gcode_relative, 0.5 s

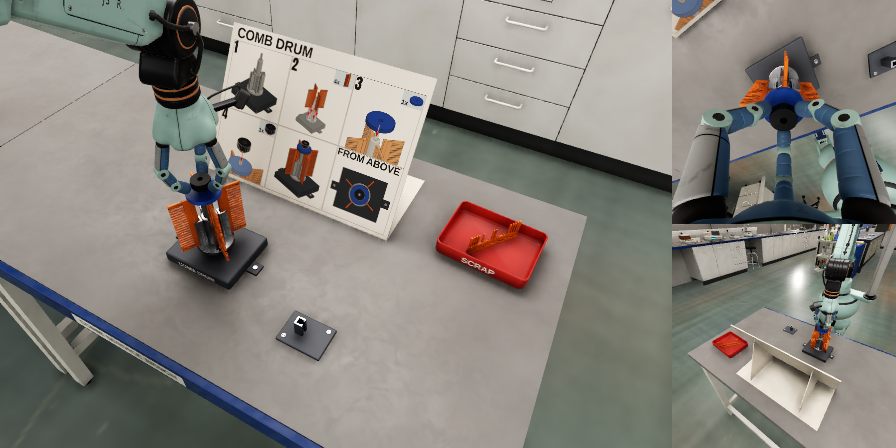R 499 175 181, 0 0 -100, -75 -66 0, 32, tips 0 -25 146, 20 11 146, -21 12 146. Base. Camera 163 -342 704, 55 41 -73, 60 -80 1

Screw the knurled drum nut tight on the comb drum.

G91 G1 X0.2 Y0.2 Z-0.9 A0.0 B0.0 C53.4 S36.9
M100 (index) 1.9 1.3 0.0
M100 (middle) -1.1 0.3 0.0
